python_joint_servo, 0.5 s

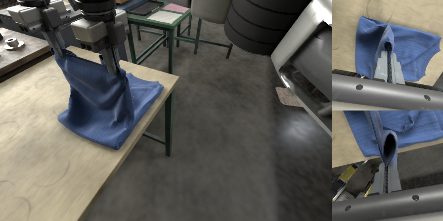R joints 103 -17 -91 47 -77 95 0, 464 133 1025, -1 1 -100, 89 -45 -2, 4. L joints 99 40 -87 63 -88 102 87, 552 309 1025, -1 1 -100, 89 -45 -1, 4. Torso joints 386. Base. Head 0 49. Camera 118 0 1256, 66 0 -75, 0 -100 0
right.servo_j([1.801, -0.291, -1.585, 0.812, -1.338, 1.657, 0.009])
right.gripper.move(0.004)
left.servo_j([1.732, 0.703, -1.527, 1.102, -1.533, 1.773, 1.513])
left.gripper.move(0.004)
torso.move(0.386)
base.move(0.000, 0.000, 0.000)
head.move(0.000, 0.850)

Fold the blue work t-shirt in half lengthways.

right.servo_j([1.809, -0.253, -1.571, 0.964, -1.324, 1.647, 0.110])
right.gripper.move(0.000)
left.servo_j([1.733, 0.814, -1.514, 1.283, -1.513, 1.790, 1.598])
left.gripper.move(0.000)
base.move(0.025, 0.000, -0.014)
